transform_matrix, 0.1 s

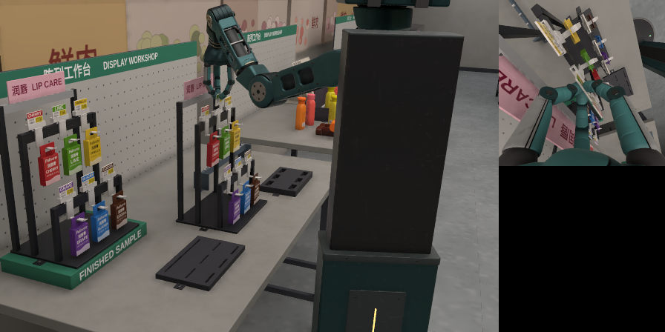R 488 389 393, 0 -2 -100, -98 -18 1, 0, tips 0 -7 152, 9 5 153, -6 4 152. Base. Camera -1119 249 700, 95 2 -32, 3 -100 3
matrix: 0.183 -0.983 -0.005 0.488 -0.983 -0.183 -0.017 0.389 0.016 0.008 -1.000 0.393; gripper: 0.000; thumb: 0.000 -0.007 0.152; index: 0.009 0.005 0.153; middle: -0.006 0.004 0.152
base: 0.000 0.000 0.000

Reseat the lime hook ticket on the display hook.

matrix: 0.184 -0.983 -0.006 0.491 -0.983 -0.183 -0.018 0.394 0.017 0.009 -1.000 0.389; thumb: 0.000 0.003 0.147; index: -0.006 -0.004 0.144; middle: 0.006 -0.004 0.144
